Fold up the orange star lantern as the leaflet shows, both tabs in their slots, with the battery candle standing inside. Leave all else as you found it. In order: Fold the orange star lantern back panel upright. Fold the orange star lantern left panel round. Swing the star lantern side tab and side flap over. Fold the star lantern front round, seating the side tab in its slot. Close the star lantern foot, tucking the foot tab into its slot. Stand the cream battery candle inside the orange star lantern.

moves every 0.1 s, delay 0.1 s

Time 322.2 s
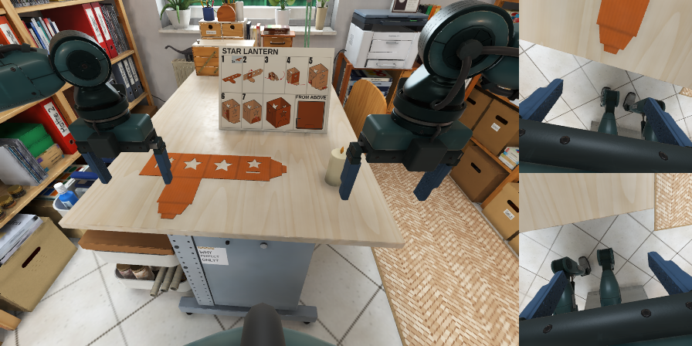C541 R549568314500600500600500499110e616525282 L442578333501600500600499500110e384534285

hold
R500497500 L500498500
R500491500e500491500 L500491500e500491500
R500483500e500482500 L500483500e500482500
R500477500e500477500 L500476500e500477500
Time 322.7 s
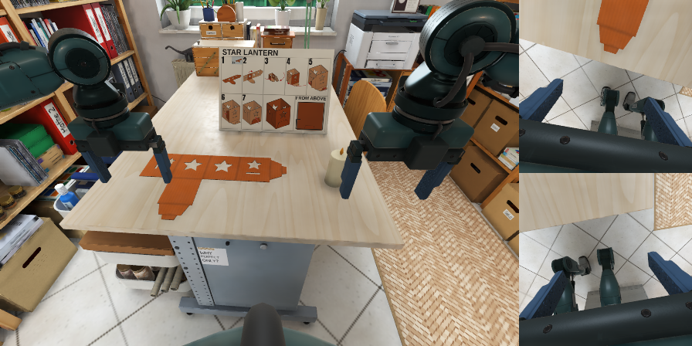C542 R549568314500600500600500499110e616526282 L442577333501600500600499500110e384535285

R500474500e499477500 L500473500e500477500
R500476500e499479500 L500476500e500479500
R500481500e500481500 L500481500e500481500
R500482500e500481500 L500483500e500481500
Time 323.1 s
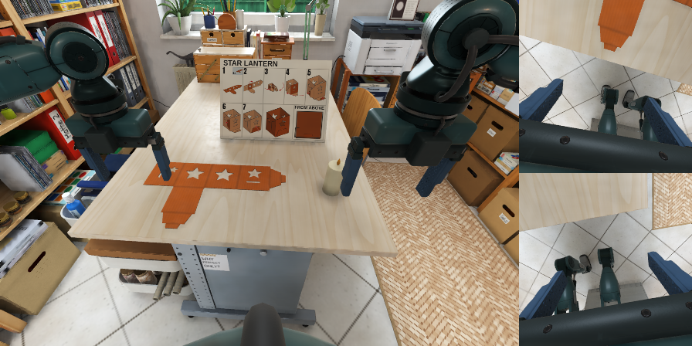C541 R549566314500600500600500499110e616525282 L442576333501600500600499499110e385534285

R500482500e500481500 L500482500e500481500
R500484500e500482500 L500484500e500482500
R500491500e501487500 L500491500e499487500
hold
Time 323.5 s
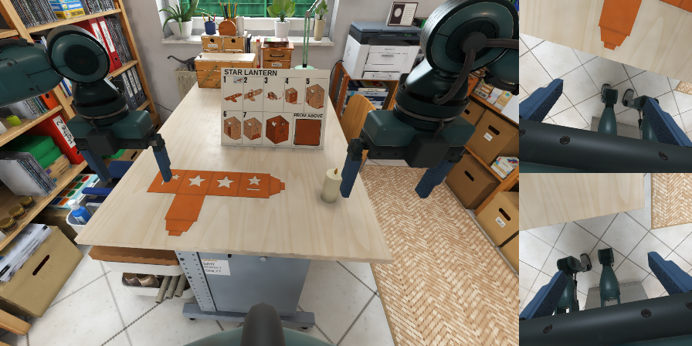C541 R549567314500600500600500499110e616525282 L442577333501600500600499500110e385534285

hold
hold
hold
L500499500
B501501500
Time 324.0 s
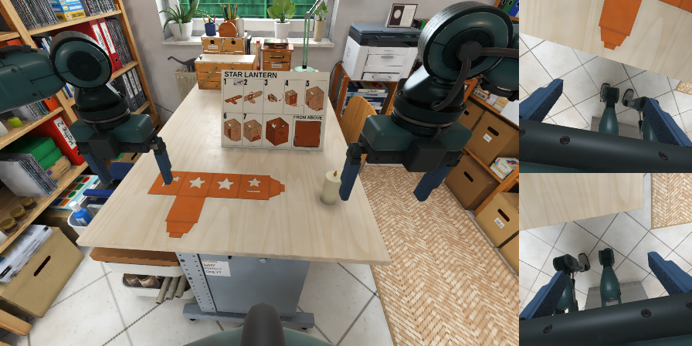C541 R549569314500600500600500499110e617525282 L442578333501600500600499500110e384534285

B504505499
B507511498
B511516498
B514521497
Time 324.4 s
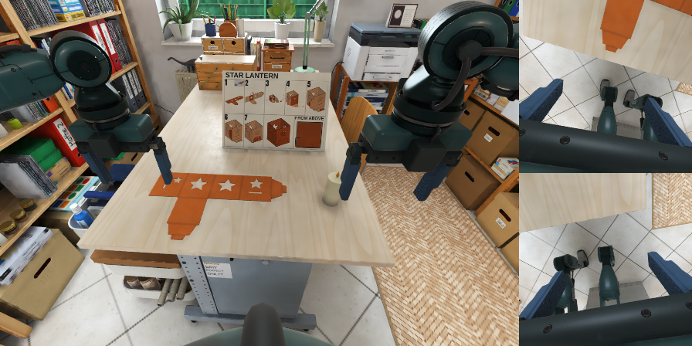C541 R549569314500600500600500499110e617525282 L442578333501600500600499500110e385534285

B518525497
B520529496
B522532495
B523534495
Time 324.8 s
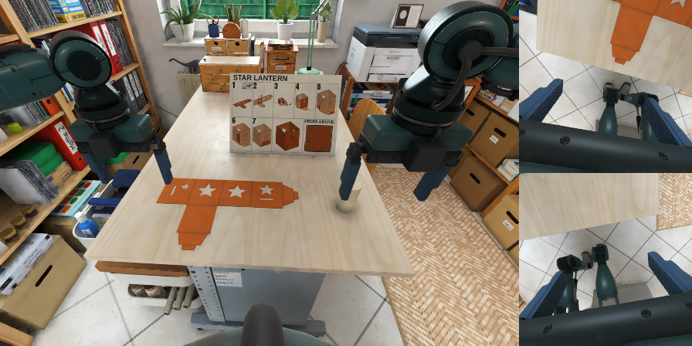C541 R549569314500600500600500499110e618525281 L442578333501600500600499500110e386534284

B525536495
B526537495
B525537495
B524535495
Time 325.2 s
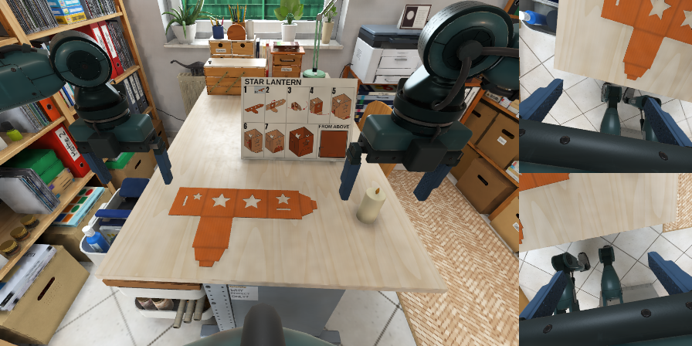C542 R549568314500600500600500499110e619525281 L442578333501600500600499500110e386534284

B523534495
B522532495
B520529496
B518524497
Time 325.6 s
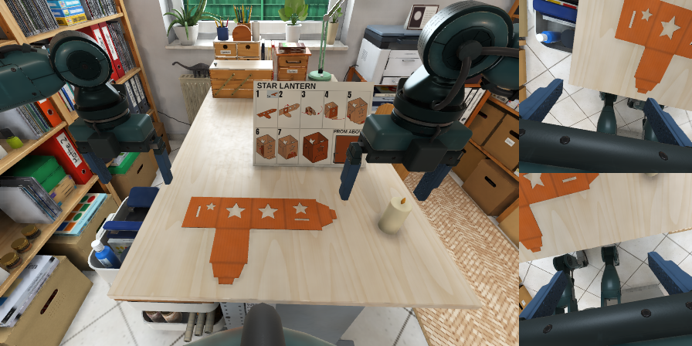C542 R549568314500600500600500499110e618525281 L442578333501600500600499500110e386534284

B514520497
B511516497
B507511498
B504505499
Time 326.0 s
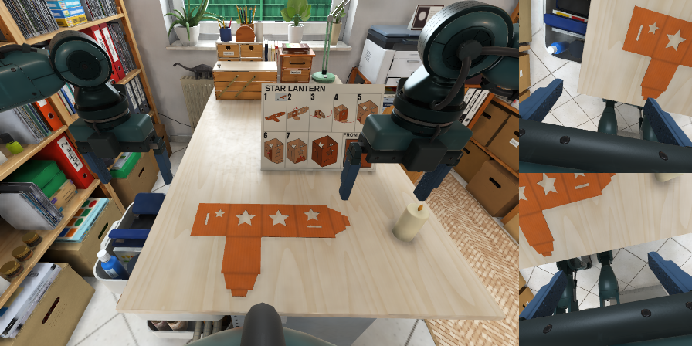C541 R549568314500600500600500499110e617525282 L442578333501600500600499500110e385534285

hold
hold
hold
hold
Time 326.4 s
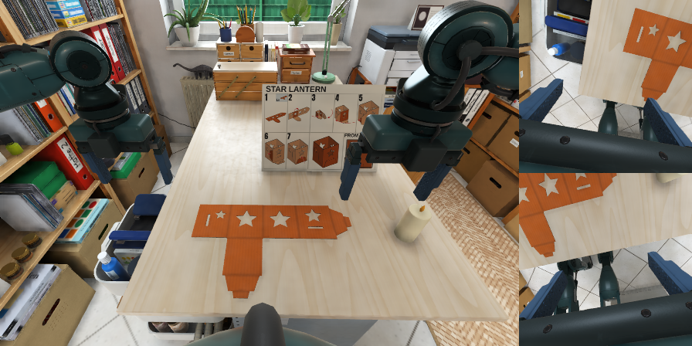C541 R549568314500600500600500499110e616525282 L442578333501600500600499500110e384534285

hold
R499501500500500500460 L501501501500501500500
R493506501502500500460 L508506505500507500500
R484514504504500500460 L516514510500515500500
R472525507507500500460 L529524518499527500500
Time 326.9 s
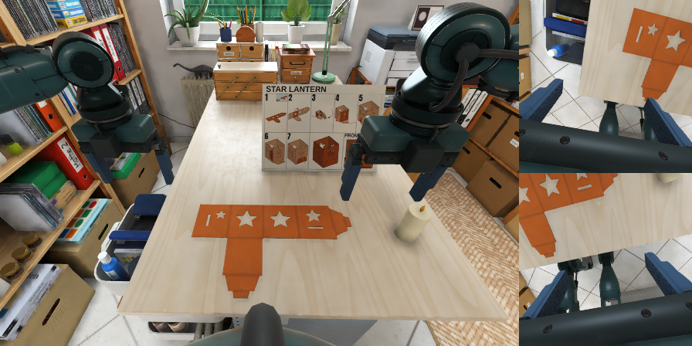C541 R548569314500600501600500499098e616525283 L444579334501600500600499495110e385535287

R461535509510500500461 L540533525499537500500
R454541510512500500500 L547539528499543500500
R451543511513500500500 L549541529499545499500e546515533
R450544511514500500500e454513533 L549542530500546499500
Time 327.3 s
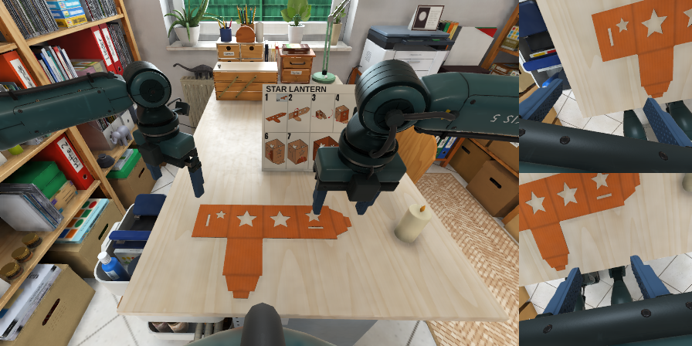C541 R533583318501599514600499499062e606528294 L459592343500600498585499448110e399540299

R451545511514500501500e452516529 L548543530500545499500
R452545510513500501500 L545543527500542499500
R453545510513500501500 L540543524500537499500
R457543509512500501500 L532540520500529499500
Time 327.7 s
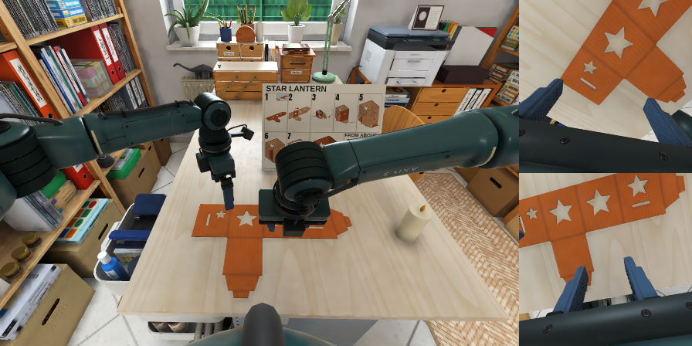C541 R515600322501595531600499499050e585535307 L478608354500600496542497409110e422548310

R463542507510500501500 L523536515500522499500
R472538506508500500500 L514526510501514499500
R480533504506500500500 L508517506501508500500
R487524503504500500500 L503509503501503500500
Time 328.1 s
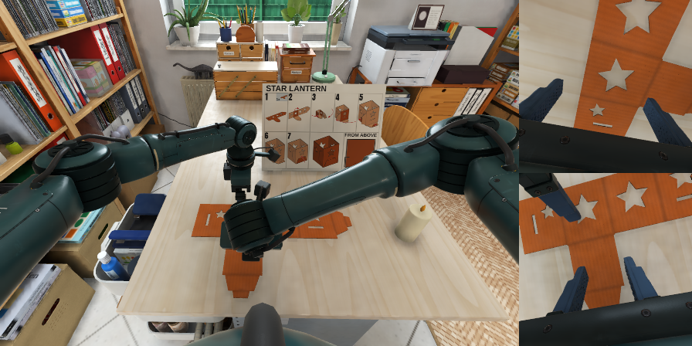C541 R498618325501589545600500498050e566547311 L490624361500600495503495400110e438556311

R492516502
R496507501501500501500
hold
R501500500
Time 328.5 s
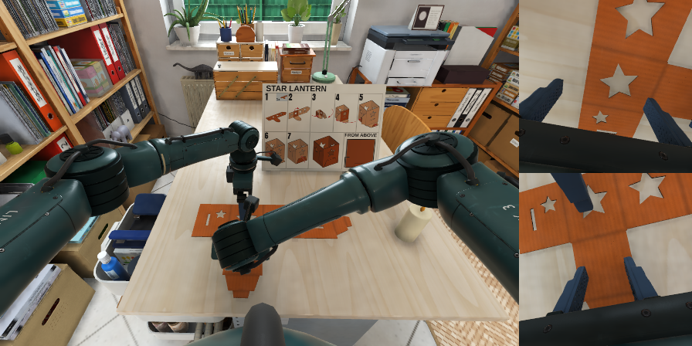C541 R492628327501587550600500498050e560552311 L492627362500600496499496400110e440557311

hold
hold
hold
R499504497 L500504496
R497510493 L499510491
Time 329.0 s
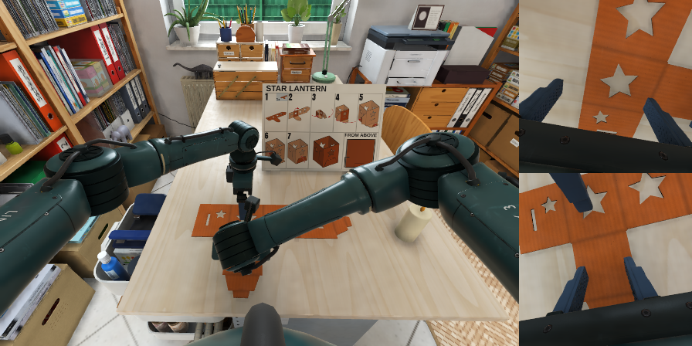C541 R493628327501587550600500498050e561552311 L492627363500600496499496400110e440557311

R496516491 L497516488500499501500
R496519491 L497519488e494506498
R498517494 L499518492
R500513498 L499515496
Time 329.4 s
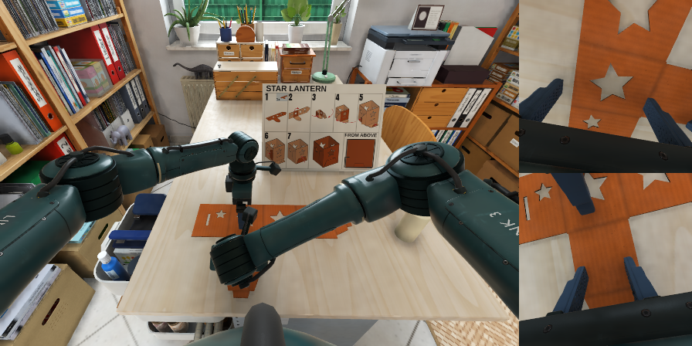C541 R491634323501587550600500498050e558556310 L491633358499600496500496400110e437560311

R500509500 L500510499
R500507500 L500506500
hold
hold
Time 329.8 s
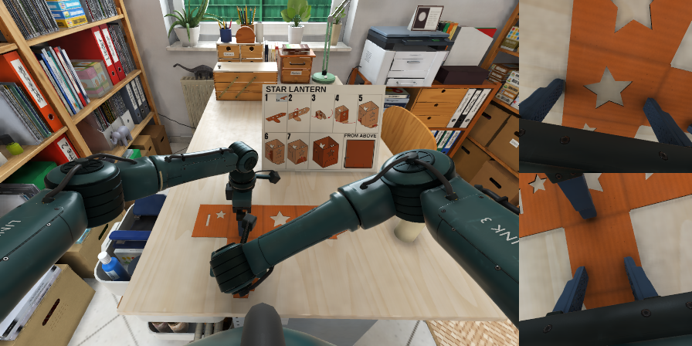C541 R491637323501586551600500498050e557558310 L491638357499600497500497400110e438562310

L500502498
L499501495
L499501494
hold
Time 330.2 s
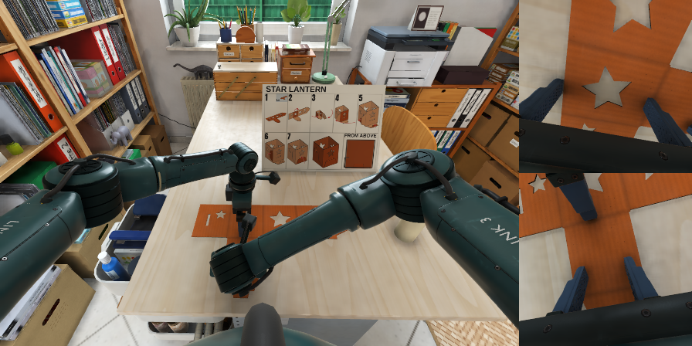C541 R491637323501586551600500498050e557558310 L490638357499600497500497400110e436562310

L500501496
L500499496
L501497496
L501495496
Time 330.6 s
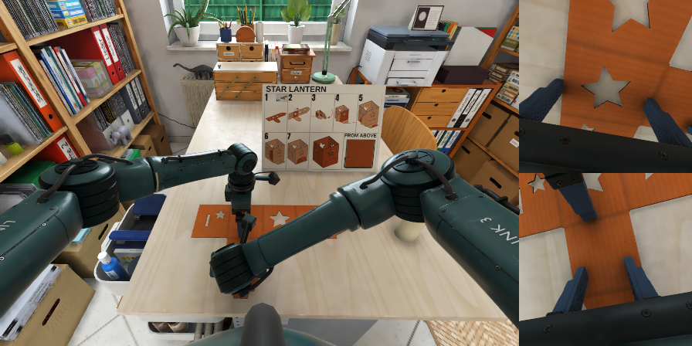C541 R491637323501586550600500499050e557558310 L490638356499600498500498400110e436562310

L501492495
L501488495
L501485494
L501484492
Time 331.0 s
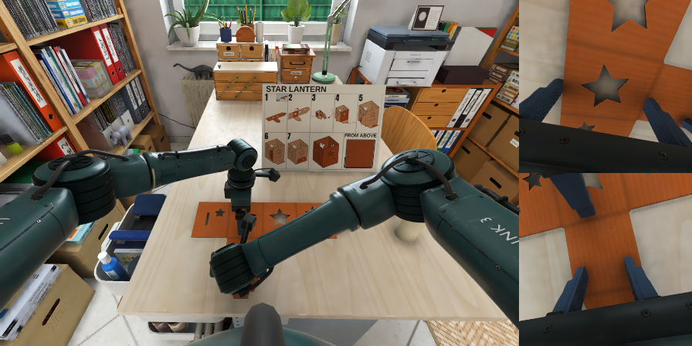C541 R491637323501586550600500499050e557558310 L490634356499600498500498400110e434560310

L501483491
L501482489
L501483488498500500500e494488502
L501484487
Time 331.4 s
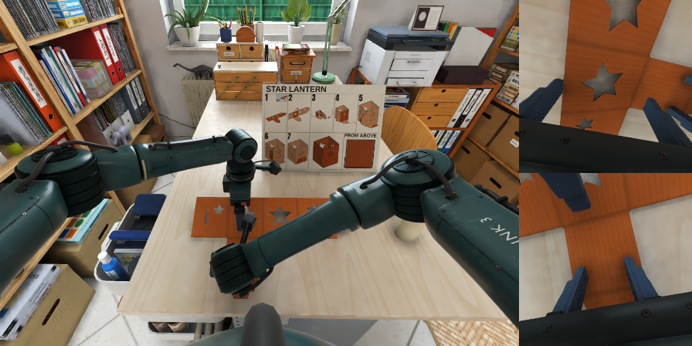C541 R491637323501586550600500498050e557558310 L490626354499600498500498400110e431557311

L501486486
L501487485498501500490
L501489485
L501491485498500500476
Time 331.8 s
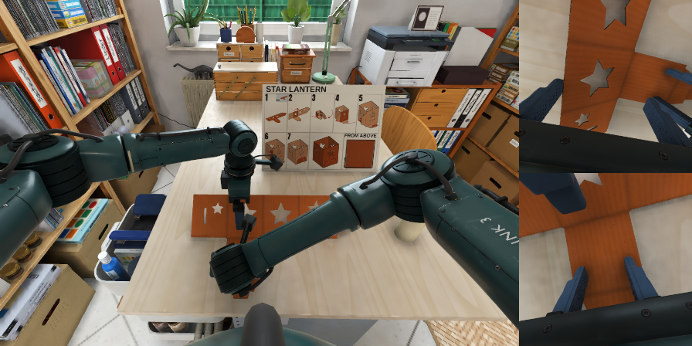C541 R491637323501586550600500498050e557558310 L490619349499600499500499400110e427552311

L501495484
L501499482496501500478
L501503482
L501507481495501500478
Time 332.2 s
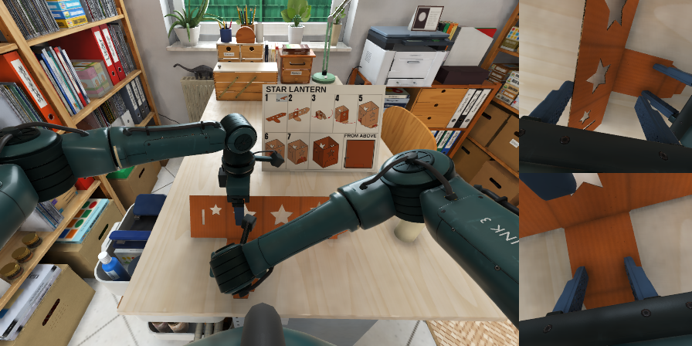C541 R491637323501586550600500498050e557558310 L490613346499600501501501400080e424549311

L501511481
L502515480493502500477
L502519481
L502522481493502501477
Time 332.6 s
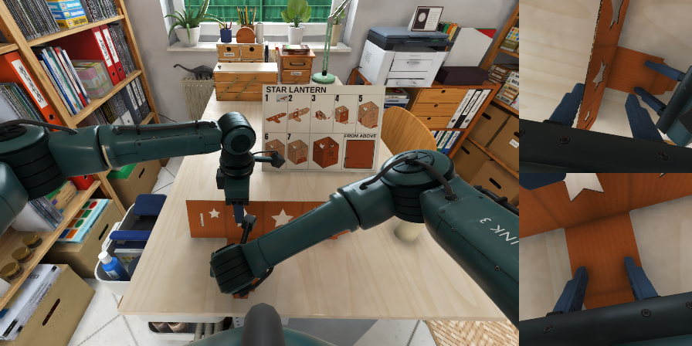C541 R491637323501586551600500498050e557559311 L490610342499600503502503400053e422548310

L502525484
L502527488492502500479
hold
L501528494492502501487
